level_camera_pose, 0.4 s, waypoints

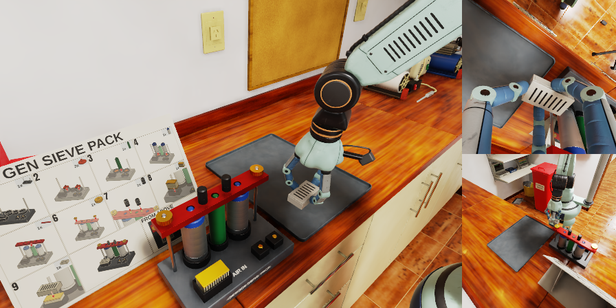R 166 427 501, -7 99 10, -74 2 -67, 37, tips 0 -25 145, 25 14 146, -23 13 145. Base. Camera 570, -1 55 83, 100 2 0
R541607375493599510426502433037t500500500i500500500m500500500 B500500500

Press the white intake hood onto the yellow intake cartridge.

R521599346495600508424501436023t500520491i467483479m531489483
